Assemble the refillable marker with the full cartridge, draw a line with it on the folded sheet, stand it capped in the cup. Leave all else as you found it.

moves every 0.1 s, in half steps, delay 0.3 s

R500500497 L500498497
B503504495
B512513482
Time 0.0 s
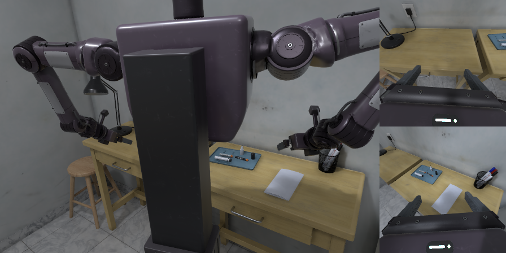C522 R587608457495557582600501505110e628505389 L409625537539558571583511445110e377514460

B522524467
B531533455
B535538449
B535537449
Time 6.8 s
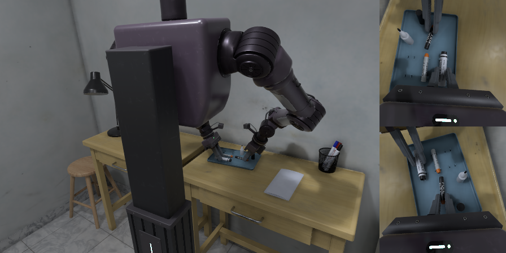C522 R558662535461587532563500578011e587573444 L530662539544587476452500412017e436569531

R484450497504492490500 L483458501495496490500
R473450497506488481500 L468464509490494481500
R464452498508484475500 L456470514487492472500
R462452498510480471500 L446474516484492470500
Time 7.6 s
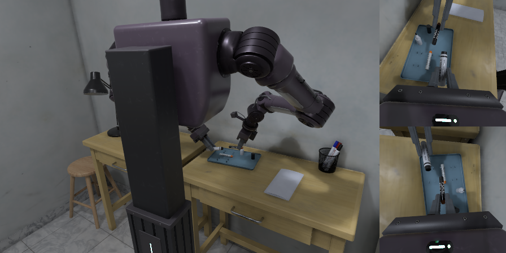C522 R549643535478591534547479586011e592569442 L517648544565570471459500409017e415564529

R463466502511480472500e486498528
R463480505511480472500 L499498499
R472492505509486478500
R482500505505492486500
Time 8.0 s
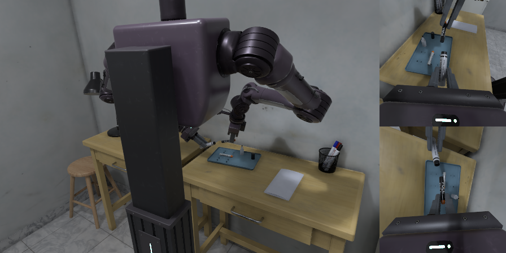C522 R540634535493592539527464589011e591567447 L511645546574559469462499407017e409563526

R490504502
R499500499501498499500 L500498497501498499500
hold
hold
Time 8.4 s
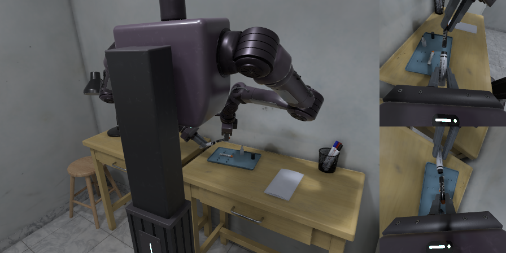C522 R535633537501590543516458589011e588568451 L511645546574560469462499407017e409563526

R500498497
hold
R499500499
R499500499
R496500499
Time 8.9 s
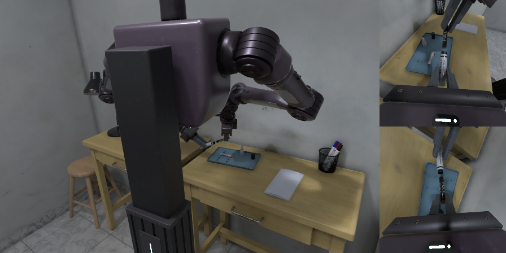C522 R535633536501590543515457589011e589567451 L511645546575559470463499407017e409563526

R493502499499498499500
R489504501
R486506504
R486506504e495492517
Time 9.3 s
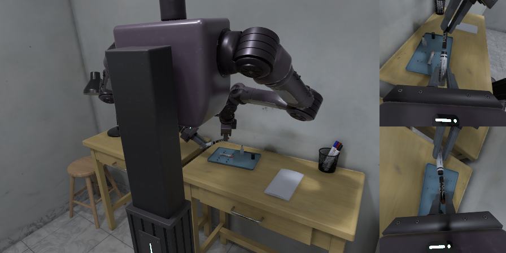C522 R534634537501591543514458590011e588568452 L511645546575559470463499407017e409563526

R489504501e498488520
R493502499e498490514
R499500499
hold
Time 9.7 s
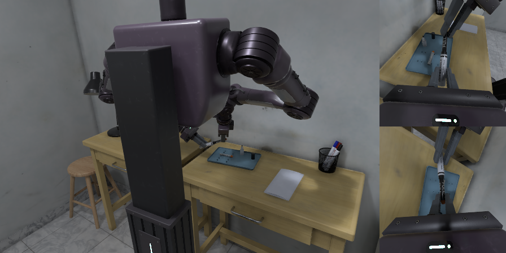C522 R531635538501591542514458590011e586567455 L511645546575559470463499407017e409563526

hold
R500498497
R497500497
R493502499
R487504502
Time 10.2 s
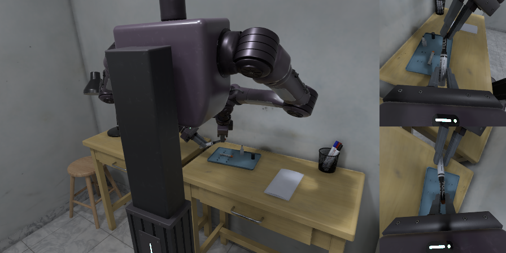C522 R531635538501591542514458590011e586566455 L511645546575559470463499407017e409563526

R482506505
R482506505
R486506504
R492502501500500500513
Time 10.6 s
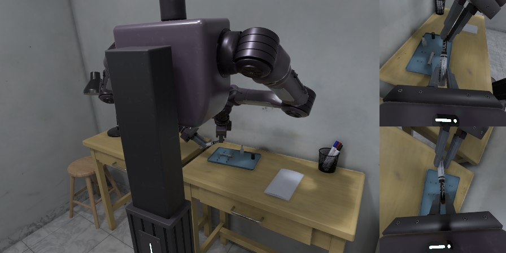C522 R528637539501591542514458590011e584567457 L511645546575559470463499407017e409563526

hold
R500498497
hold
hold
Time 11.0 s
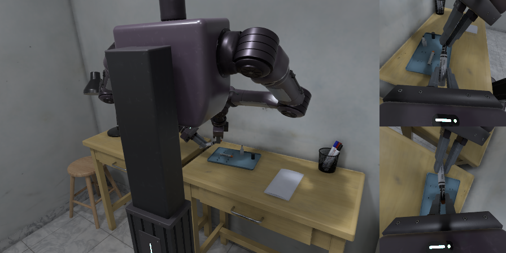C522 R526638540501591542514458590011e583567458 L511645546575559470463499407017e409563526

hold
R503500497501502499500
R507500498500504494500
R511500496498506487500
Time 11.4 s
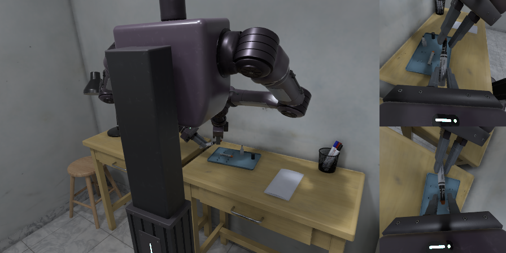C522 R526638540501591542514458590024e583567458 L511645546575559470463499407017e409563526

R517500496496510478500
R515500495496510478500
R511498496499508483500
R508498497499504489500
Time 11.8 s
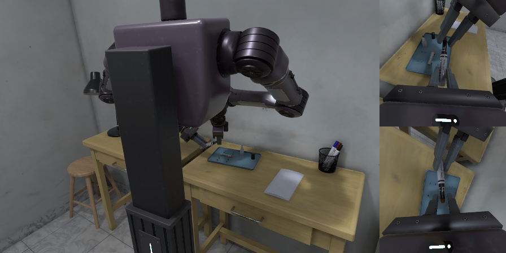C522 R529638540512591540515458590024e579568461 L511645546575559470463499407017e409563526

hold
R503498497
hold
hold
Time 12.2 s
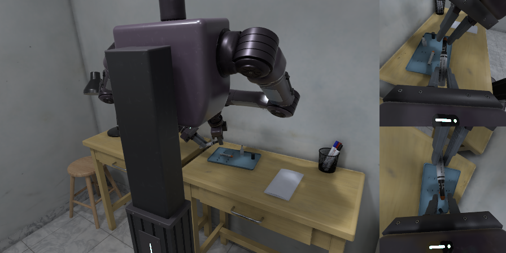C522 R530638540521590539514458590024e575568463 L511645546575559470463499407017e409563526

R501500499
R503502497501502501476
R503500497
hold
hold
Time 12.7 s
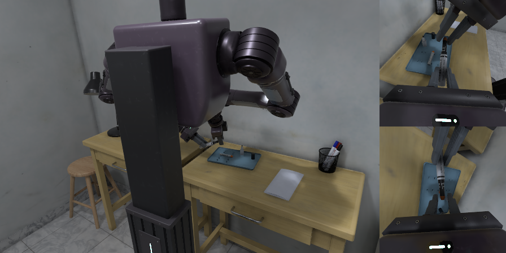C522 R530638540521590539514458590024e576568463 L511645546575559470463499407017e409563526

hold
hold
R499500499
R490502502
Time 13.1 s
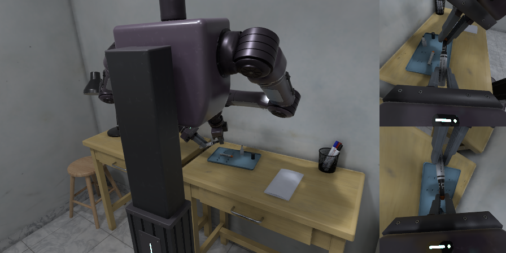C522 R531638540521590539515458589011e576568463 L511645546575559470463499407017e409563526

R480506504
R468512509500502497500
R460516512 L508496494499502499500
R461514511508496497500 L509492492492506501500
R465508509518492497500 L518488489483510501500
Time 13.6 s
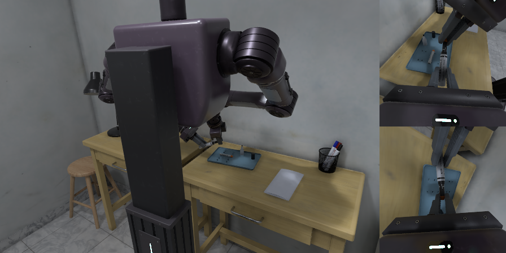C522 R528640541523589538515458589011e572569465 L510646546574560471464499407017e408562526

R473504506525488496500 L522488487476512503500
R478504504527486494500 L522490487472512505500
R479502503525486496500 L519490488472512505500
R476502503520486499500e500460530 L519488488477510501500
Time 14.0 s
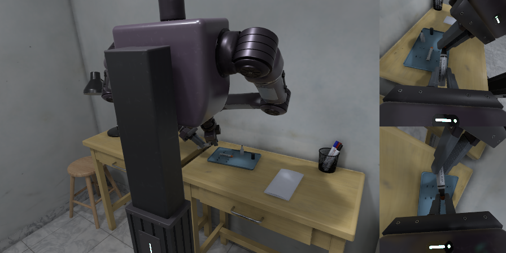C522 R523642543527583549509447585011e572566468 L509646547569561461459487410017e415562530

R473504503503494503500e486486519 L520486486496504496500
R469506502486504509500 L523486486513496488500
R465508501475508516500 L523486483523492483500
R462508501474508517500 L526484483526490480500
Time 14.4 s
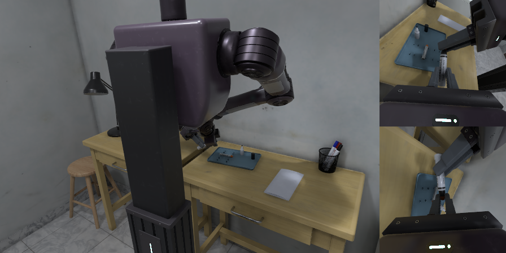C522 R523643544528575559501438578011e573560472 L509647547564559451457474414017e423562534

R463508502477508517500 L530482484520494480500
R467506501484506515500 L533480484516498482500
R486496495491502513500 L536480484509500484500
R505488488
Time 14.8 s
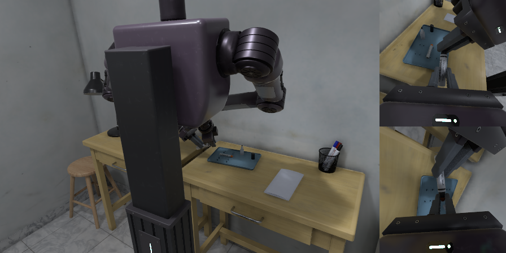C522 R521644545528586542512454588011e565567471 L507647548570563468463493407017e410562528

R517484483
R523482483
R516486488
L500500500
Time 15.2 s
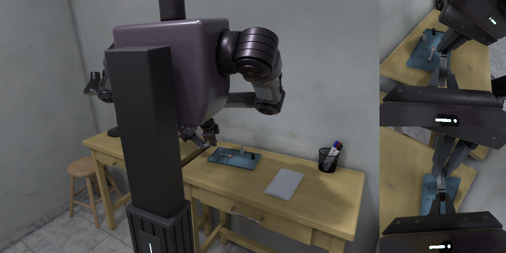C522 R524642543525589538515458589011e568567469 L510646546573561470463499407017e409562526

hold
hold
R504496496500500500515
R504496496
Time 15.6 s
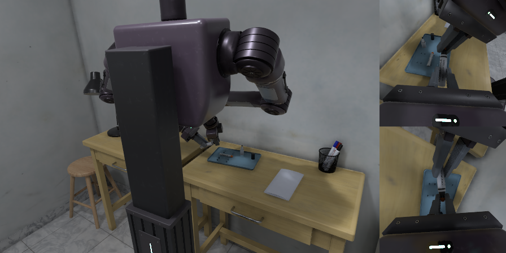C522 R525641542523589538515458589011e571567468 L512645545575559469462499407017e409563526

hold
hold
hold
hold
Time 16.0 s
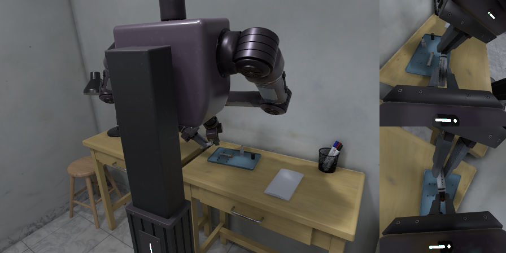C522 R525641542523589538515458589011e571567468 L512645545575559469462499407017e409563526

hold
R504492493
R506484490
R513474485501502501500e512506487
R522470482502504504510e519508482
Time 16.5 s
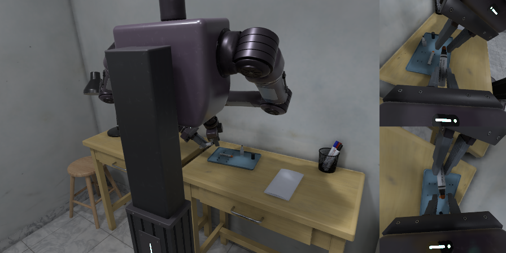C522 R526640541523589538515458590026e571567467 L511645546575560470463499407017e409563526

R538486491502510510500e533500478
R554506505504518517500e544494472 L500496494
R567520514506522524500 L496490483500504497500
R572528518506524527500 L489482464502510494500
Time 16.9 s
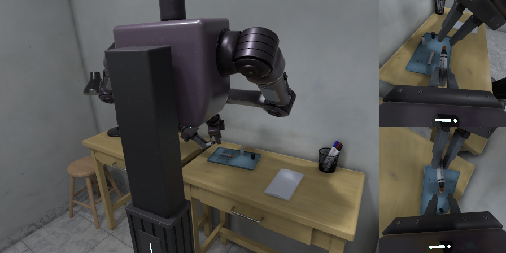C522 R529635539522590539518457589026e576568463 L511645546575560470463499407017e409563526

R575530521506526529500 L481468437502516491500
R571530520506526529500 L475460419502518489500
R562534520506526527500 L477464429502516489500
R551536521507524525500 L484474451502512491500
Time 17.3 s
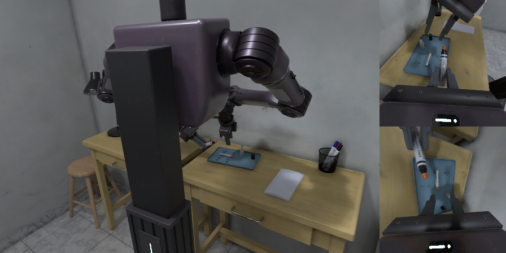C522 R544641543512591539540460582036e586567455 L510642541575558467458501409017e404560525

R531532517507518519500 L494486476
R512524511504520517500
R500512506502548525500
R497502500501580538500e471540482
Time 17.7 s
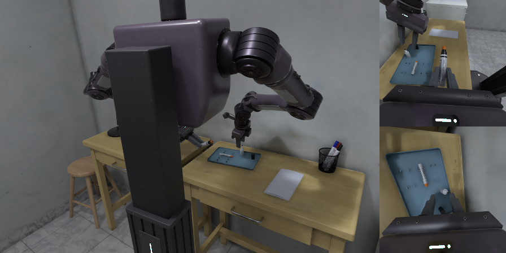C522 R557648548502591541562467571036e588568451 L505636528575553460449506414017e398556523

R498498496498596544500
R501498496500592543500
R503498497502556525500
R500500497501518508500
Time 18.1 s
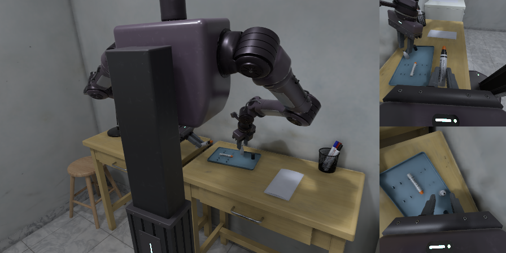C522 R557651549499591542592485535036e583575447 L506636528575553460449506414017e398556523

hold
R501498499500500500500
hold
R500500497
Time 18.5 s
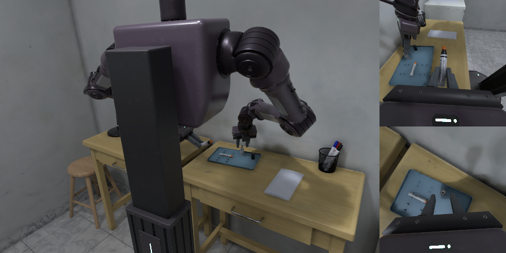C522 R557651549499591542600500501036e581578445 L506636528575553460449506414017e398556523

R501510501
R503522505
R502530510
R501536514
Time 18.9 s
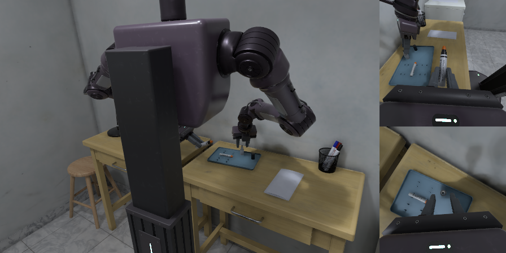C522 R557651549499591542600500501036e580578446 L506636528575553460449506414017e398556523

R502528513
R499518507
R501508501
R501502499
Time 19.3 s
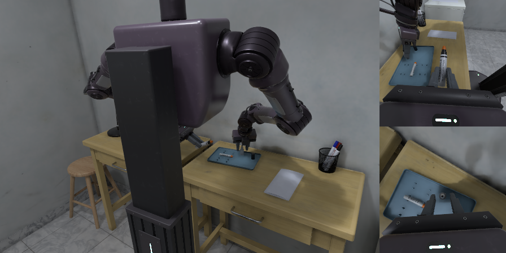C522 R558659552499591542600500501036e577578449 L506636528575553460449506414017e398556523

hold
R498498496500498500464
hold
hold
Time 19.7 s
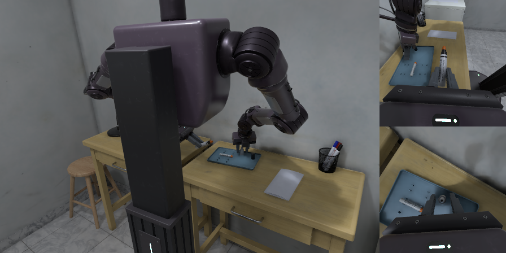C522 R558661553499591542600500501036e577578450 L506636528575553460449506414017e398556523

R501498499
hold
hold
hold
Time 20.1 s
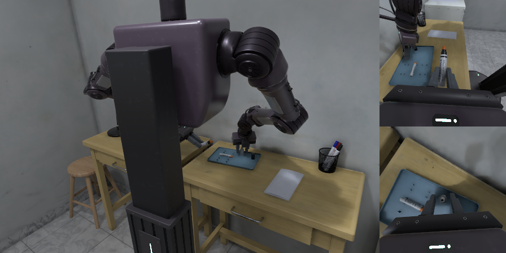C522 R558661553499591542600500502023e577578450 L506636528575553460449506414017e398556523

hold
R500488497
R500476497
R500462494e504500493
R497454492504498501500
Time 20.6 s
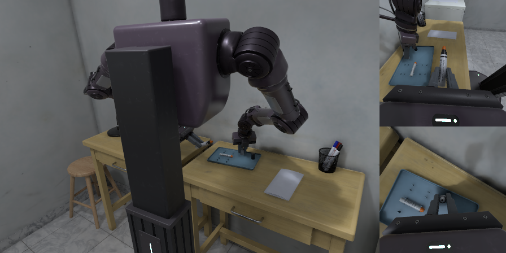C522 R558660553499591542600500502018e577577450 L506636528575553460449506414017e398556523

R488462484510490504500
R477476474516484509500
R470488465522478511500
R465490461526476513500
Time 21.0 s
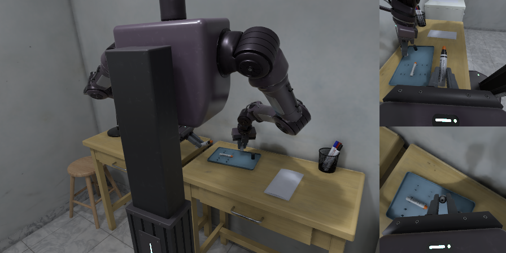C522 R557652552498590544600501504018e580578446 L506636528575553460449506414017e398556523

R465488461528474514500
R465484461526474515500
R465480461526474515500
R465478461526474513500
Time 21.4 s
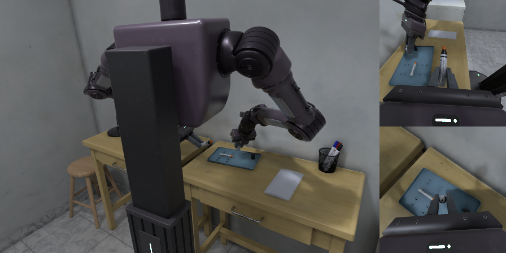C522 R550649545482580557598507521018e586578432 L506636528575553460449506414017e398556523

R467474462526476513500
R467470462526476513500
R468468461526474515500
R469464462526474515500
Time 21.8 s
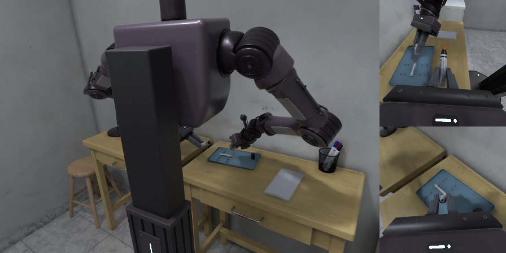C522 R542645537462565566590510541018e590577420 L506636528575553460449506414017e398556523

R471462464526476513500
R470462465526474513500
R470460465526474513500
R472458465525474514500
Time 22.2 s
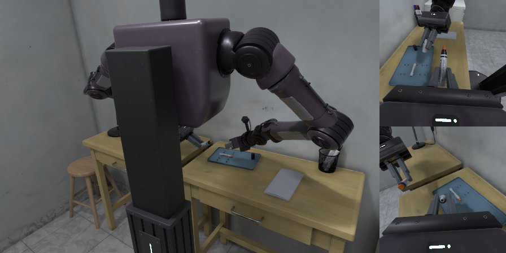C522 R535638529444547568580509560018e593574413 L506636528575553460449506414017e398556523

R472458465525474514500
R475460467526476513500
R473470476526476513500
R469484486525476514500
